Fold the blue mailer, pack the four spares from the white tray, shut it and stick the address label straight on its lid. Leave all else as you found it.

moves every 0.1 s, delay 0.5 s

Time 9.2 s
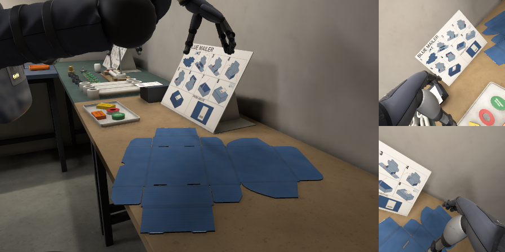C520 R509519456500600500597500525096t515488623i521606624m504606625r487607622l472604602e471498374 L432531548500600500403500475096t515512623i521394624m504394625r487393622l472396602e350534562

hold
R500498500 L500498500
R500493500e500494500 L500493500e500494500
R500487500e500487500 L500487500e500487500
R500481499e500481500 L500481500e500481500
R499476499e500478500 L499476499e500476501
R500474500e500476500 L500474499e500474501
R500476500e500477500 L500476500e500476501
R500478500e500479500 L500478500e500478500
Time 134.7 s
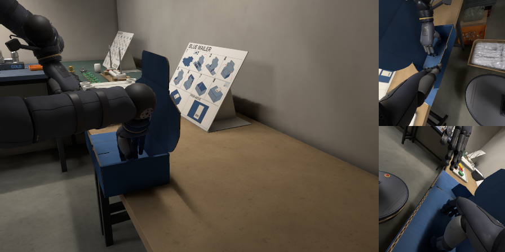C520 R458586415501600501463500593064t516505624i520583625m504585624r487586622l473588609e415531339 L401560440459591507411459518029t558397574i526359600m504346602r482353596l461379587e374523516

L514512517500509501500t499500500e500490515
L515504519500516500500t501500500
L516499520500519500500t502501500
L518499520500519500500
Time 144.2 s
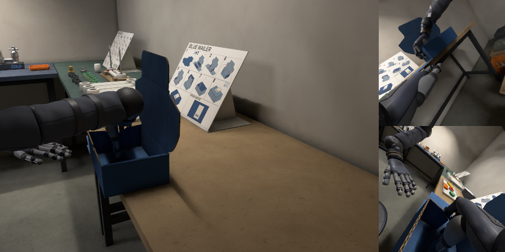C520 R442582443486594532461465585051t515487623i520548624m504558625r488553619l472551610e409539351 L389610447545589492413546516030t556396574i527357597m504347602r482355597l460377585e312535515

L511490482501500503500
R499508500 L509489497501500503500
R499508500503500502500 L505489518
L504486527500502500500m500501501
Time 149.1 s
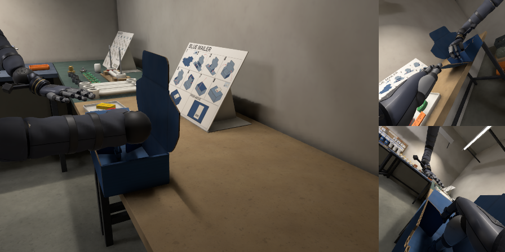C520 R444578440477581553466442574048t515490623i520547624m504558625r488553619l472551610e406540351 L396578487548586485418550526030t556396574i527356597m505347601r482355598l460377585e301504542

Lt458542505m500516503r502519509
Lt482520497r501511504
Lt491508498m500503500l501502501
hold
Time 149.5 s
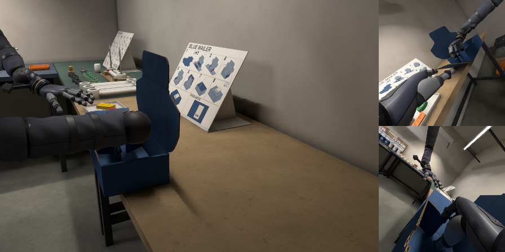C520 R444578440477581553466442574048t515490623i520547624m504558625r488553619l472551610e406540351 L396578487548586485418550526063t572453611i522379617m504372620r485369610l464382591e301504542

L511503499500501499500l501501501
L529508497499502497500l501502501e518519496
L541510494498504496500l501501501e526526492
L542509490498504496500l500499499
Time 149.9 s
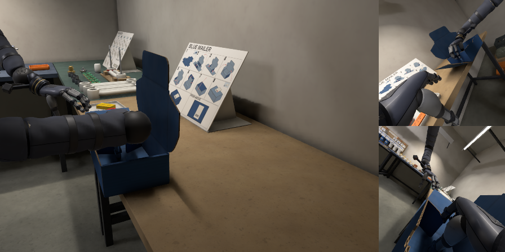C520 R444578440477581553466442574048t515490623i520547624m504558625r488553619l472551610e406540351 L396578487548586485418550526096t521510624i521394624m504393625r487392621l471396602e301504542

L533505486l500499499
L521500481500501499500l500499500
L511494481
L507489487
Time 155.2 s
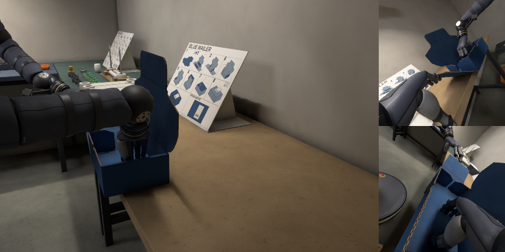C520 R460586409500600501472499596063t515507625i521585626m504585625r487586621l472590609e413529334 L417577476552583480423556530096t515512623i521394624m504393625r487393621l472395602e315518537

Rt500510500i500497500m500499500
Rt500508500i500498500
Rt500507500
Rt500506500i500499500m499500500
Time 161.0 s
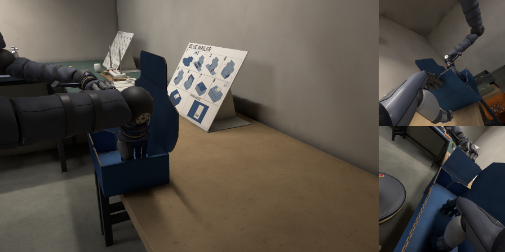C520 R460586410500600501472499596064t516506624i521584626m504585625r487586621l472588609e413529334 L433564459540568439463573557066t515494624i521413625m504412625r487411622l473410609e333537516

L511512478514500508500e525494500
L509514484515500509500i501497500e526492501
L506513491516500509500
L504510496516500509500
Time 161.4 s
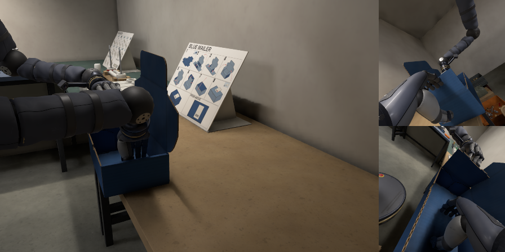C520 R460586410500600501472499596064t516506624i521584626m504585625r487586621l472588609e413529334 L439564447534573441463568563067t515494624i521413625m504412625r487411622l473410609e344536515

L503510498516500510500i499501500
L503512500515500509500m500501500
L502518503514500508500
L503523506513502508500
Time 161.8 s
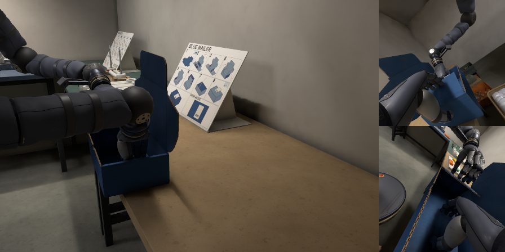C520 R460586410500600501472499596064t516506624i521584626m504585625r487586621l472588609e413529334 L442569439524587458456549576068t515494624i522411625m504412625r487411622l473410609e354533516

L510523506512507507500
L514520505509509505500
L511512503505506503500
hold
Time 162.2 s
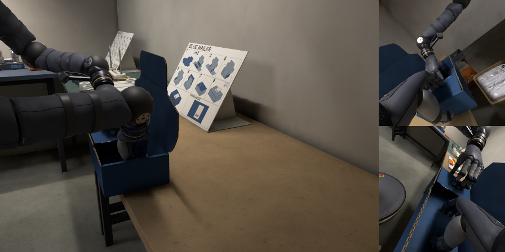C520 R460586409500600501472499596064t515506624i521584626m504585625r487586621l472588609e413529334 L442574439513597479452525584068t515494624i521412625m504411625r487411622l473410609e363530515

Lm500502501
hold
L502501500500500500500t500495500m500501500r500505500l500504500
hold
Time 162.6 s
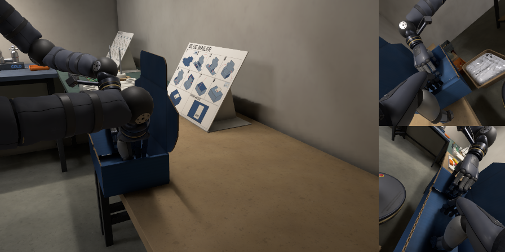C520 R460586409500600501472499596064t516506624i521584626m504585625r487586621l472588609e413529334 L445583442503600493458508591068t515494624i521411625m504411625r487411622l473410609e371527511

Lm500500499r500505500l500504500
Lt500496500r501500500l500505500
Lt500496500r500499500l500505500
Lt500496500l500505500
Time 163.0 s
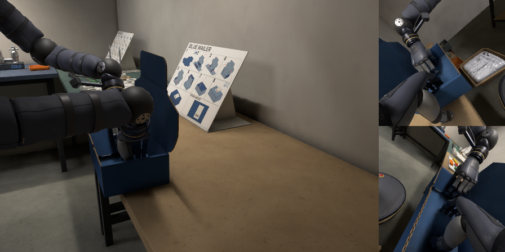C520 R460586409500600501472499596064t516506624i521584626m504585625r487586621l472588609e413529334 L445583442503600494459507591068t515494624i521411625m504411626r487411622l473410609e371527511

Lt500496500l500505500
Lt500496500l500505500
Ll500505500
Lt500497500l500505500
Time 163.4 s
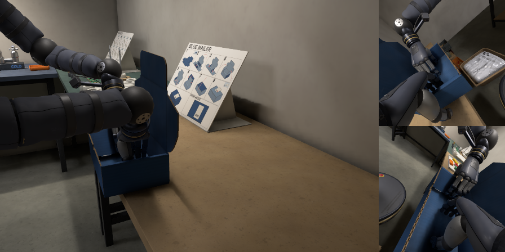C520 R460586409500600501472499596064t516506624i521584626m504585625r487586621l472588609e413529334 L445583442503600494459507591063t515489624i521411625m504411625r488414622l473417609e371527511

Lt500497500l500499500
Ll500499500
Lt499497500
Lt499497500
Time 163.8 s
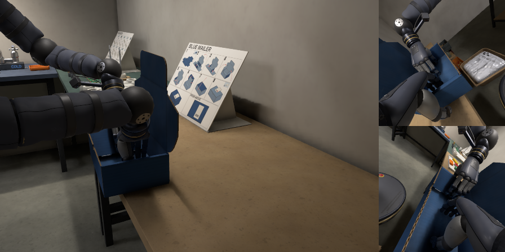C520 R460586409500600501472499596064t516506624i521584626m504585625r487586621l472588609e413529334 L445583442503600494459507591058t515484625i521411625m504411625r487414622l473423609e371527511

hold
Lt500497500
Lt500497500
Lt500497500
Lt500497500
Lt500497500
Lt500497500
Lt500497500
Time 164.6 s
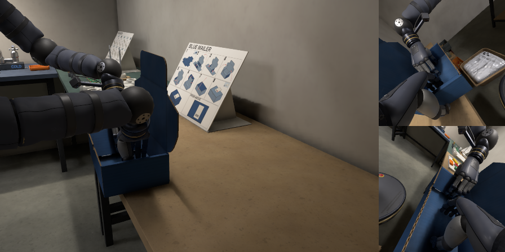C520 R460586409500600501472499596064t516506624i521584626m504585625r487586621l472588609e413529334 L445583442503600494459507591051t515477625i521411625m504411625r487413622l473423609e371527511

Lt500497500
Lt500500499l500495500
Lt500495498i500504500m500502500r500501500l500492500
Li500505500m500503500
Ll500497500
Lt501494499r500501500
Lt501493499i500504500m500502500r500501500
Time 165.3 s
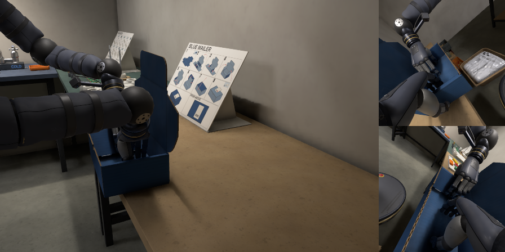C520 R460586409500600501472499596064t516506624i521584626m504585625r487586621l472588609e413529334 L445583442503600494459507591047t515473625i521411625m504411625r487413622l473422609e371527511

Lt501492498i500505500m500502500
Lt501492498m500503500r500502500
Lt501490497i500506500m500503500
Lt501489497m500503500r500502500
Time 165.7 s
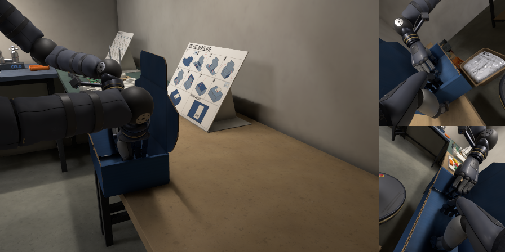C520 R460586409500600501472499596064t516506624i521584626m504585625r487586621l472588609e413529334 L445583442503600494459507591044t515472624i521413625m504413625r487414622l473415609e371527511

Lt501488497i500506500m500503500r500502500l500501500
Lt501487497i500506500r500502500
Lt501486496i500506500m500503500r500502500
Lt501484495i500507499m500503499r500503500l500501500
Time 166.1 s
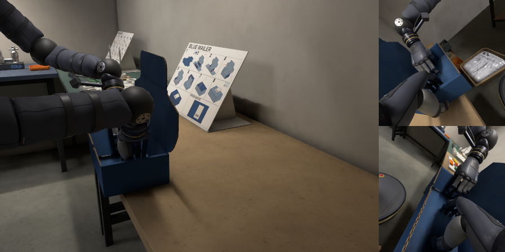C520 R460586410500600501472499596064t516506624i521584626m504585625r487586621l472588609e413529334 L445583442503600494459507591040t515470624i521415625m504415625r487416622l473415609e371527512

Lt501483495i500507500m500504500
Lt501482494i500507499r500503500
Lt501481494i500507500m500503500r500503500l500501500
Lt502479493i500508499m500504499r500503500
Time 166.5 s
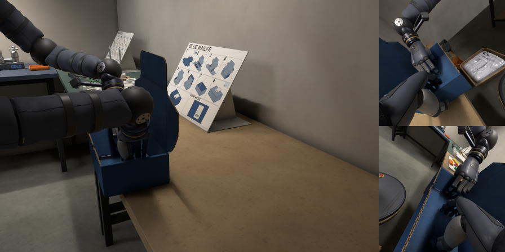C520 R460586410500600501472499596064t516506624i521584626m504585625r487586621l472588609e413529334 L445583443503600494459507591036t515468623i521418625m504417625r487418622l473416609e371527512

Lt502478492i500508499r500503500
Lt502477492i500508499m500503500r500503499l500501500
Lt502477491m500502500r500504499
Lt502477490i499506499m500502500r500502500
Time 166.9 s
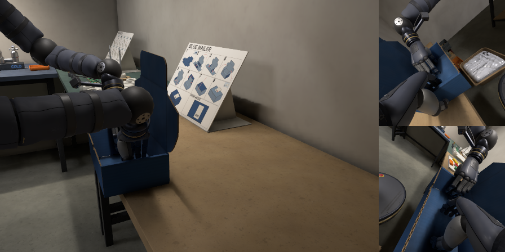C520 R460586410500600501472499596064t516505624i521584626m504585625r487586621l472588609e413529334 L445583443503600494459506591030t515466623i521422625m504421625r487422622l473417609e371527512

Lt502476490i499507499l500501500
Lt502475489m500502499r500498501
Ll500501500
Lt503474488i500508498l499502500
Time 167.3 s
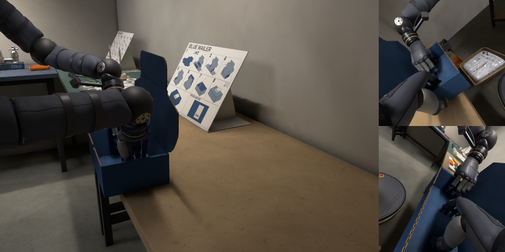C520 R460586410500600501472499596065t515505624i521584625m504585625r487586621l472588609e413529334 L445583444503600494459506591023t516464623i521426625m504425624r488425621l473418609e371527512

Lt503473487
Lt503472487i500509498m500502500r500501499
Lt503471486l500502500
Lt503471486i500510498m500503500
Lt503470485i500511498m500503499r500501500l500502500
Lt504469484
L503499495498500499500t504468483i500512497m500504499
L502499497497500499500t504467483i499513497r500499500
L502499499496500498500l500499500
L502499499496500498500t504465481i499517496m500508498r500505499l500503500
L501499500496500498500t505465481i500519495m500509498
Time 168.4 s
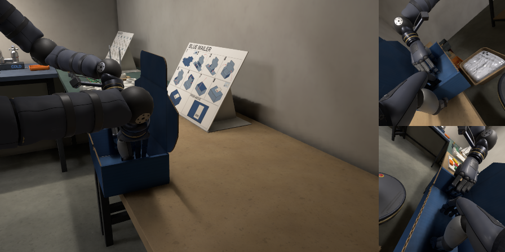C520 R460586410500600501472499596065t515505624i521584625m504585625r487586621l472588609e413529334 L445583444502600494459506591022t515463623i521427625m504426624r488426621l472423609e371527512

L501498501496500499500i500520495m500510498
L502498500497500499500t505466481m501510497l500503500
Li499519495m501509498r500505500
Lt504469482m500508498r500504500l500503500
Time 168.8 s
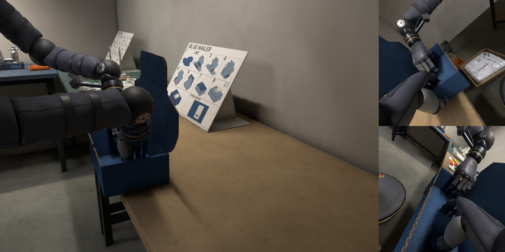C520 R460586410500600501472499596065t515505624i521584625m504585625r487586621l472588609e413529334 L444583445505599490459511591019t515460622i520426625m504425624r487425621l472423609e368528513

Lt504470483i500515495r500503500l500503500
Lt504470483i500515495m500506498r500504500
Ll500503500
Lt504469482
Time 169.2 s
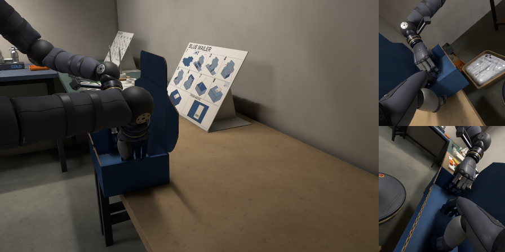C520 R460586410500600501472499596065t516505624i521584625m504585625r487586621l472588609e413529334 L444584446506599487459514590006t516454621i521433624m505432623r487430620l472427609e366528514

Lm500506498r501505499l500502500
R499513498 Ll500501500
R499506498 L503498497
R499498498 L501499500t505469481r500504499
R499496499 L501499501499500500500i500516495
Ri500502499 Lt504469482i500518494m500509498r500506498l500503500
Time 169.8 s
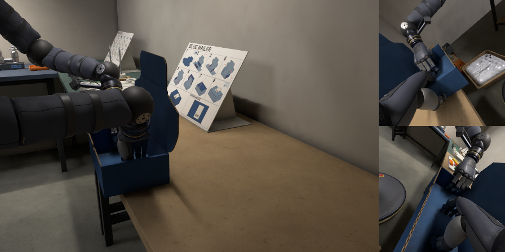C520 R460586410500600501472499596065t516505624i521584625m504585625r487586621l472588609e413529334 L443584446506599487459514590004t515453622i521435624m504434623r488433621l472431609e366528514

R499498500 L499500501t503471483i500520493m500509497
Li499521493
Ll500499500
hold
R500500500
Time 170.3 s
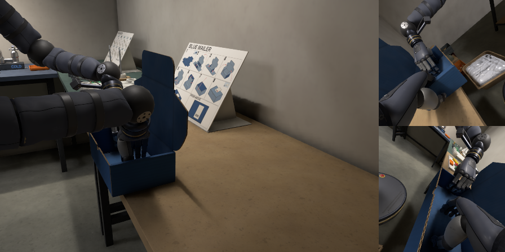C520 R460586409500600501472499596062t515508624i521584626m504585625r487586621l472588609e413529333 L444583446506599486459515590003t516451622i521432625m504433623r488434621l472432609e366528515

R498498500 L499500499
Lt502471483m501509497l500501500
hold
hold
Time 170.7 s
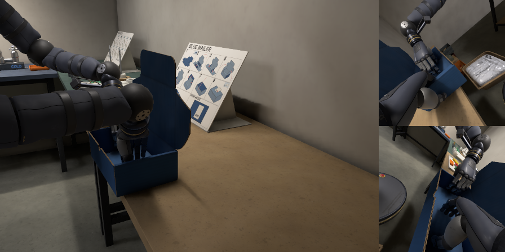C520 R460585409500600500472500596062t515508624i521586625m504585625r487586621l472588609e413529333 L444583446506599486459515590003t516451622i521432625m504433624r487434621l472433609e366528515

R500501513500502500500 L502500513500502500500
R499500526500503500500 L503500525500505500500
R499500532500503500500 L504500532500506500500
R499500532500503500500 L504500532500505500500t501472483i500522492
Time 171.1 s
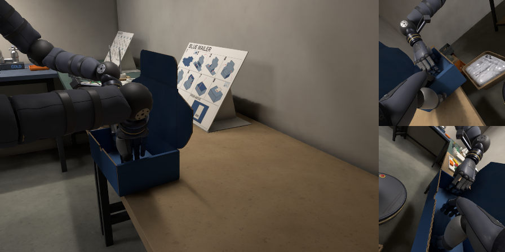C520 R459585409500600500472500596062t515508624i521586625m504585625r487586621l472588609e413529333 L444583446506599486459515590003t516450622i520432625m504433624r487435621l473433609e366528515

R499500531500504500500 L504500530500505500500
R499499530500504500500 L504500529500506500500
R499500530500503500500 L504500530500506500500
R499500530500503500500 L504500530500505500500
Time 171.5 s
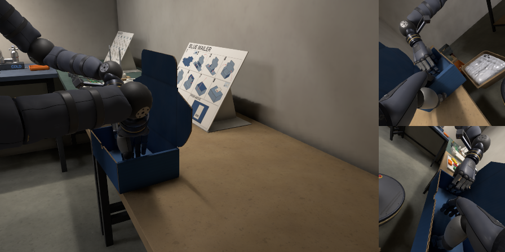C520 R459585416500600500475500597062t515508624i521586625m504585625r487586621l472588609e414531338 L444583452505599486464515592003t516450622i520432625m504433624r487435621l473433609e366526518

R499500531500503500500 L504500530500505500500
R498500531500503499500 L504500530500505500500t500473483r501505498
R498500530500504499500 L504500530500506500500
R499499528501504500500 L504499527500505500500
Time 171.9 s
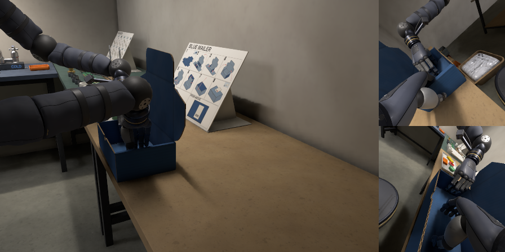C520 R458585429499600500480500598062t515508624i521586625m504585625r487586621l472588609e416535348 L446583466504599486471515595003t516450622i521432625m504433624r487435621l473433609e367524521

R500499518 L502500516500503500500
R500500506 L501500506
hold
hold
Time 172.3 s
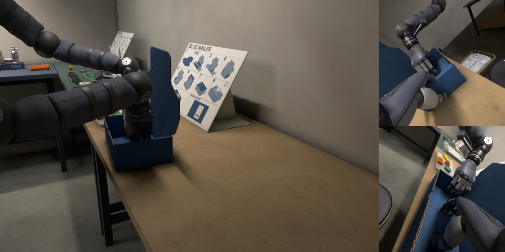C520 R458585442500600500484500599062t515508624i521586625m504585625r487586621l472588609e417537358 L448584479503599485479515596003t516451622i521432625m504433624r488435621l473433609e370520523

hold
hold
R500504500e497502503 L500502500
R500509500 L500505500
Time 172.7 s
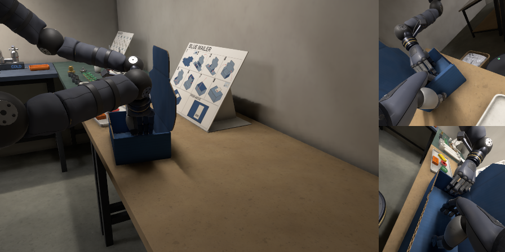C520 R458585449500600500487500599062t515509624i521586625m504585625r487586621l472588609e417538361 L448583485502599485483516597003t516451622i521432625m504433624r488435621l473433609e371519523

R500511499500499500500 L500506500
R500511499t500500501 L500508500
hold
hold
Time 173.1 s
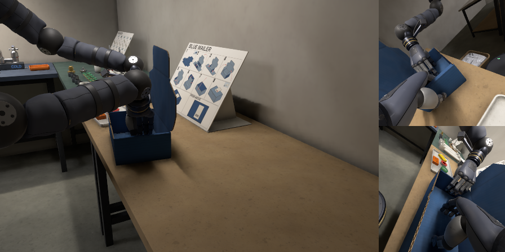C520 R458585448500600501487499599062t515508624i521586625m504585625r487586621l472588609e417538361 L448584485502599485483515597003t516451622i521432625m504433624r488435621l473433609e371519523

Rm500502501
Ri500500501
hold
hold
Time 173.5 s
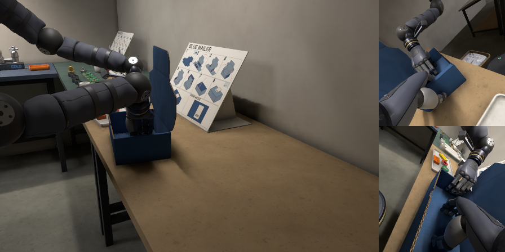C520 R457586449500600501487499599063t515508624i521586625m504584625r487586621l472588609e417538362 L448584485503599484483516597003t516451622i521432625m504434624r488435620l473433609e372519522

Rt500501500m500503501 Lt499486493i500511497m500505498r500503499
Lt500499500i500501500m500501500r500500501
Lt500501500i500499500m500498500r500498500l500498500
Rm499503501 Lt500502500i500497500m500497500r500497500l500497500
R500512498t499502500m499504501 Lt500503500i500496500m500496500r500496500l500495500
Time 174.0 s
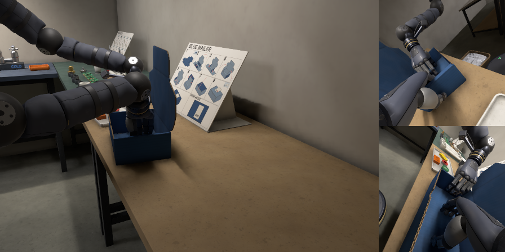C520 R457586449500600500486500599063t515508625i521586626m504584625r487586621l472588609e417538362 L448584485503599484483516597003t516451622i521432625m504434624r488435620l473433609e372519522

Lt500512500i500494500m500494500r500494500l500495500
Lt499521501i500493500m500494501r500497500l500498500
Lt499518501m500498501r500500501
Lt499511501i500499500m500502501r500503501l500501500
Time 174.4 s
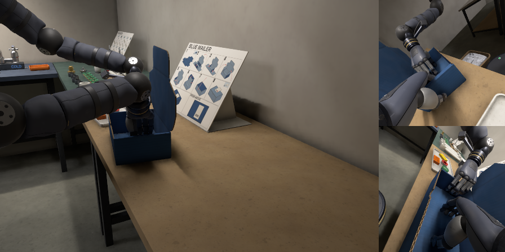C520 R458586449500600501486499599063t515508624i521586626m504585625r487586621l472588609e417538362 L448585484503599485483516597007t516453623i521430625m504432624r488434621l473432609e372520522

Li500503501m500505501
Ri499499499m499504501 Li500506501m500505501r500501500
Li500507500
Li500506500
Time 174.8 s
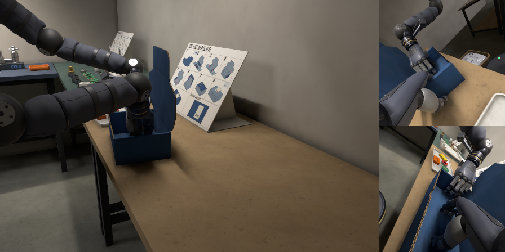C520 R458586449500600501486499599063t515508624i521586626m504585625r487586621l472588609e417538362 L448586484503599485483515597028t516467623i521423625m504426624r488429621l473428609e372520522

Ri500501500 Lt500501500i500505499
Rt499503501
Rm500505501
L502500500i500503500
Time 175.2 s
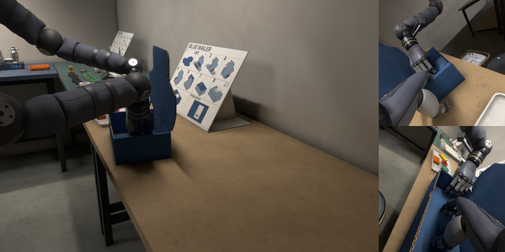C520 R458586449500600501486499599063t515508624i521585625m504585625r487586621l472588609e417538362 L448586484503599485483515597031t515474624i521426626m504430626r488431622l473428609e372520522

Rt498502500i501500500 L502498499
L502496498i499503500
L502495498
L502496498
Rm499505501 Li500499500
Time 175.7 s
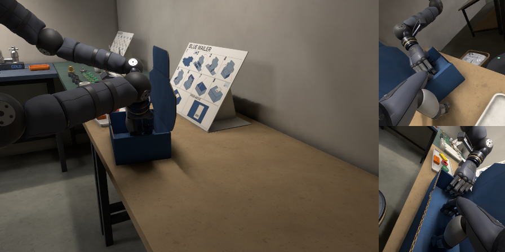C520 R458586448500600500486500599063t516508625i520586625m504585625r487586621l472588609e417538362 L448585484503599485483515597030t515475624i521430625m504431626r488431622l473428609e372520522

L502501500
L503500499
L503500497
L503500497
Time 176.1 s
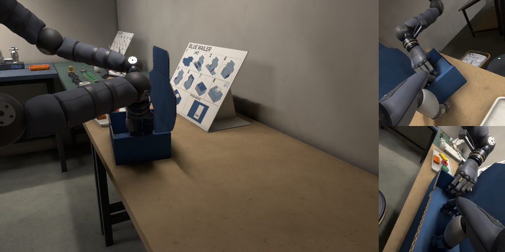C520 R458586449500600500487500599063t515508624i521585625m504585625r487586621l472588609e417538362 L448583483503599485483515597028t515475624i520433625m504431626r488431622l473428609e372519522

L502500498
L502500499
Rm499505502 L502492500
Rt497503500 L502477500
